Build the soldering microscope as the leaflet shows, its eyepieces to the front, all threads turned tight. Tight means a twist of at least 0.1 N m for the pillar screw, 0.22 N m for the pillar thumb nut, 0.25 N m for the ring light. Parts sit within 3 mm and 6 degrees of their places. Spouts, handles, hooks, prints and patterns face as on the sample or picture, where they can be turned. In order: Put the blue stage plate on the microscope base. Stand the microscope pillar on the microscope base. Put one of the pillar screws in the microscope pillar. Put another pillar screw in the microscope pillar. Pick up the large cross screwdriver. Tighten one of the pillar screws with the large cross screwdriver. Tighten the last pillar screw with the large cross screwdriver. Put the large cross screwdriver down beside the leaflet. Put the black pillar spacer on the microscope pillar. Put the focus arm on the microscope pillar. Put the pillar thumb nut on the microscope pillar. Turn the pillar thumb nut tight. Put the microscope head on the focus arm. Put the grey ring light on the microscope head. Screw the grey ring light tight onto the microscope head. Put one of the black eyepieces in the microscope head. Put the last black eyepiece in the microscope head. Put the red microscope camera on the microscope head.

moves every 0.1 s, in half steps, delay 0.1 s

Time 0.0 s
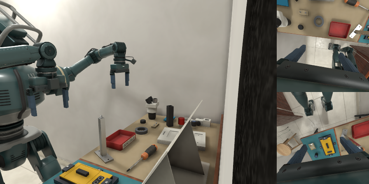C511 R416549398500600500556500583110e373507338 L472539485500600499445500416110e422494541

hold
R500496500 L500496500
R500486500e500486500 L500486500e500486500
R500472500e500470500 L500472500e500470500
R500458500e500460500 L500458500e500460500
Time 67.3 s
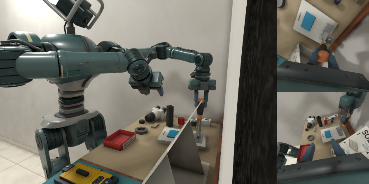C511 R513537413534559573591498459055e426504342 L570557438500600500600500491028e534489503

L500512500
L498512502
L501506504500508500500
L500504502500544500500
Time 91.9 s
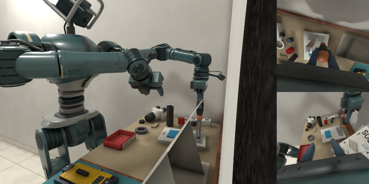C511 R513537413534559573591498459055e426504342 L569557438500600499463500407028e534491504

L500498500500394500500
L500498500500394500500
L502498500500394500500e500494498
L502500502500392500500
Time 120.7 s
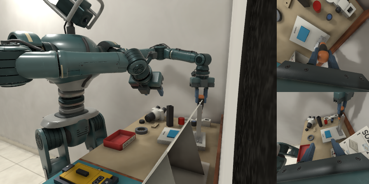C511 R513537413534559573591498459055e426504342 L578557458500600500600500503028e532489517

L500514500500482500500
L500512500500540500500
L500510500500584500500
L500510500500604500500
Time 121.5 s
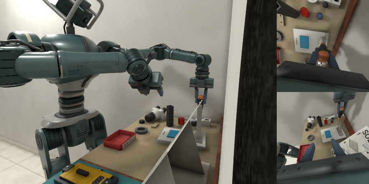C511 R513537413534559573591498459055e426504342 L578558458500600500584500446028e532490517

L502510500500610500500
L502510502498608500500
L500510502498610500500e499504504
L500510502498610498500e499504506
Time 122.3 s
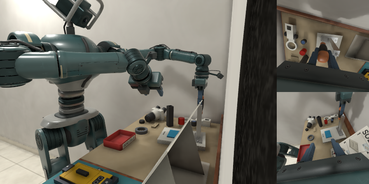C511 R513537413534559573591498459055e426504342 L577558458500600500445500416028e532491517

L500510500498610500500e499506504
L500510500498608498500e499500504
L500510500498608500500e499504504
L502510500498608500500e500508502
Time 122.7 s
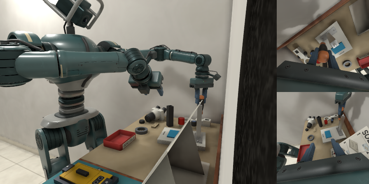C511 R513537413534559573591498459055e426504342 L577558458500600500402500480028e532492517

L502510500498610500500e500506502
L500510500498610500500e500502500
L500510500498610500500
L500510500498610500500
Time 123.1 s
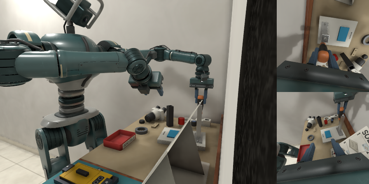C511 R513537413534559573591498459055e426504342 L578558458500600500416500555028e532492517

L500510500498602500500
L500510500498566500500
hold
hold
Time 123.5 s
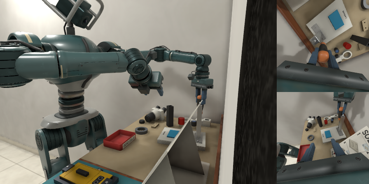C511 R513537413534559573591498459055e426504342 L578558458500600500468500595028e532493518

hold
L500500500
L500490500498496500500
L500488500500458500500e498488502
L498492500500418500500e500488500
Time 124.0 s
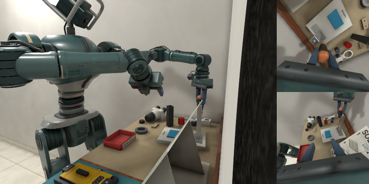C511 R514537413534559573591498459055e426505342 L578557458500600500468500595028e532493518

L500498498500400500500e500492498
L500502500500396500500
L502500500502394500500
L500500500500394502500
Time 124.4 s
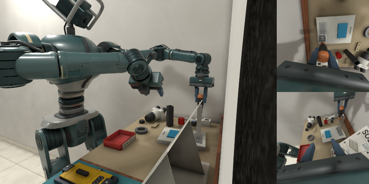C511 R513537413534559573591498459055e426505342 L578556458500600499416500554028e532492518

L500502500500392500500
L500502502500392500500e500492500
L500500500500392500500
L500500498500394500500
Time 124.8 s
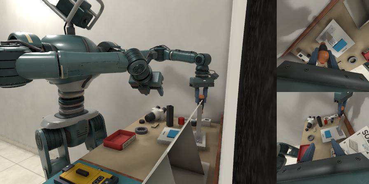C511 R513537413534559573591498459055e426504342 L578557459500600500402500478028e532492518

L500502500500394500500
L500500500500394502500
L500500500500394502500e500494498
L500500500502394500500
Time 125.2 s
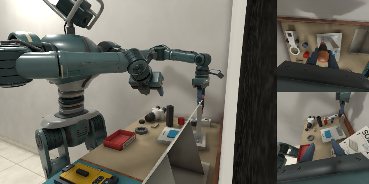C511 R513537413534559573591498459055e426504342 L578557458500600499446499416028e532492518

L500498500502394500500
L498500500500394500500e500494500
L500500500500392500500
L500498500500394500500
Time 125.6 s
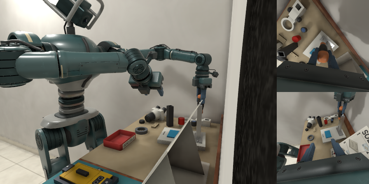C511 R513537413534559573591498459055e426504342 L578557458500600500522500402028e532491517

L500500500500394500500
L500500500502394500500e500494498
L500500500502394500500
L500498500500392500500
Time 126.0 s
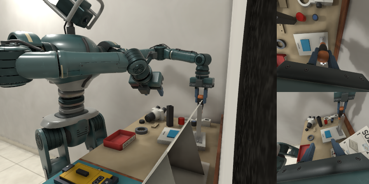C511 R513537413534559573591498459055e426504342 L578557458500600500584500446028e532490517

L500500500500392500500
L500500500500400500500e500490498
L500500500500436500500
hold
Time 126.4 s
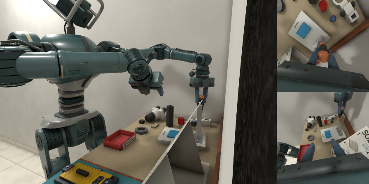C511 R513537413534559573591498459055e426504342 L578557458500600500598501519028e532489517

hold
hold
hold
L500502498502500498500
L500508498
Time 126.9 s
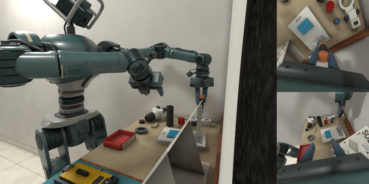C511 R513537413534559573591498459055e426504342 L578557458500600499595500530028e532489517

L500512500
L498510502
L499504504500508500500
L499504504500544502500
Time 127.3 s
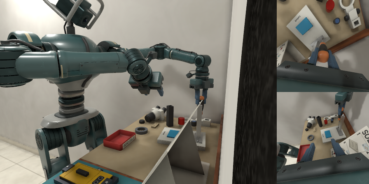C511 R513537413534559573591498459055e426504342 L578558458501600500595499530028e532489517

L501504504502584502500
L500504502502602502500
L500504502502606500500e502504498
L498504502502606500500
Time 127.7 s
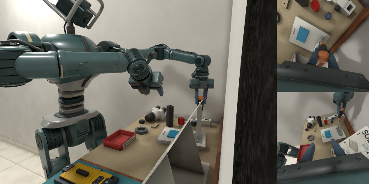C511 R513537413534559573591498459055e426504342 L578558458500600499598499480028e532491517

L500504502502606500500
L500504502502606500500e500502500
L500504502502608500500
L500504502502608500500
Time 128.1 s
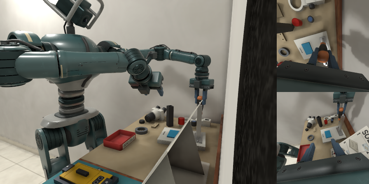C511 R513537413534559573591498459055e426504342 L577558458500600499556499417028e532491518

L500504502502608500500e500498498
L500504502500608500500
L500504502500608500500
L500504502500606500500
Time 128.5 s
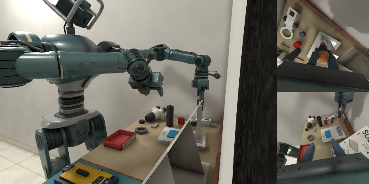C511 R513537413534559573591498459055e426504342 L577558458500600500480500402028e532491518

L500504502500606498500e500500502
L500504500500608498500
L500504500500606500500
L502504500500606500500
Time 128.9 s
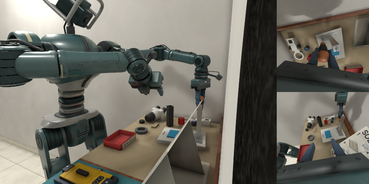C511 R513537413534559573591498459055e426504342 L577559459500600500416500445028e532492518

L500504500500608500500e498498502
L500504500500608500500
L500504500500608500500
L500504500498606502500
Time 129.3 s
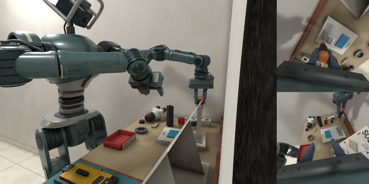C511 R513537413534559573591498459055e426504342 L577559459501600500402501520028e532492518

L500504502498608502500
L500504500500606502500e498496500
L500504500500598502500
L498504500500562502500
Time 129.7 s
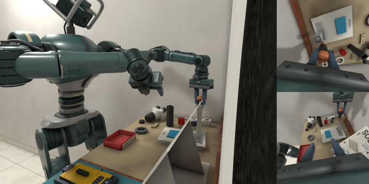C511 R513537413534559573591498459055e426504342 L577559459501600500445501584028e532493519

L498502500500524502500
hold
hold
L498492500
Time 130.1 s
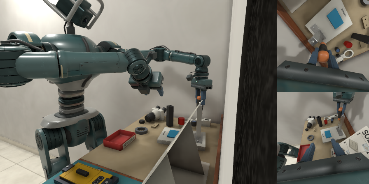C511 R513537413534559573591498459055e426504342 L577559459501600500471501596028e532493519

L498484500500492502500
L498486500500456502500
L500494498500418500500
L500500498500398498500e500496500
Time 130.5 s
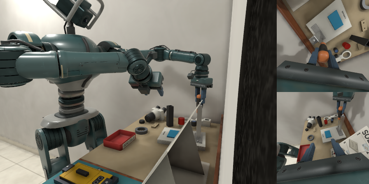C511 R513537413534559573591498459055e426504342 L577557459500600500458500591028e532492519

L500500498500394498500
L498500500500394500500
L500500500500392500500e500494498
L500500498500392500500
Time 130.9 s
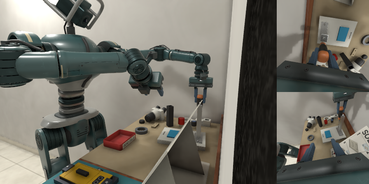C511 R513537413534559573591498459055e426504342 L577557459501600500407500537028e532492519

L502500498500392500500
L500500498500392500500
L500500500500394500500e500498500
L500500500500394500500
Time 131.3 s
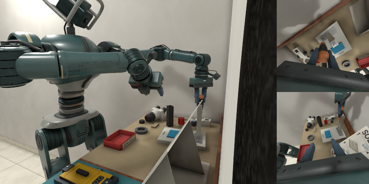C511 R513537413534559573591498459055e426504342 L577557459500600500408500460028e532492518

L502502500500394500500
L502500498500394500500e500496498
L502498500500392500500
L500498500500394498500
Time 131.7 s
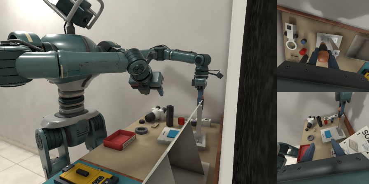C511 R513537413534559573591498459055e426504342 L577557458500600500463500407028e532491518

L500500500500394500500e500492498
L500500500500392500500
L502498500500394500500
L500500502500394500500
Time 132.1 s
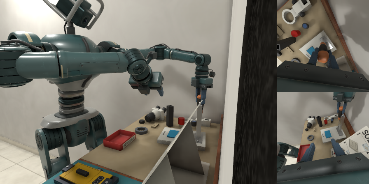C511 R513537413534559573591498459055e426504342 L577557458500600500540500408028e532490517

L501500504500394500500e500494500
L500500502500392500500
L500498500500394500500
L500500500500392500500
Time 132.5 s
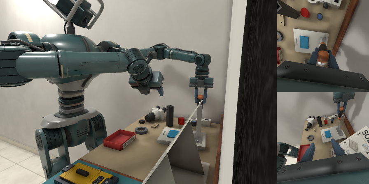C511 R513537413534559573591498459055e426504342 L578557459500600500593500463028e532490518

L500500502502400500500e500494498
L500500500502438500500
L500498498500476498500
hold
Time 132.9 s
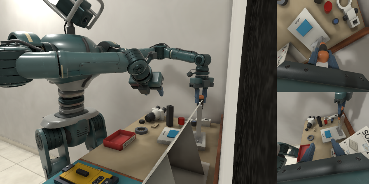C511 R513537413534559573591498459055e426504342 L578557459500600500596500528028e532489517

hold
L502500500
L502502498
L502508498498502502500
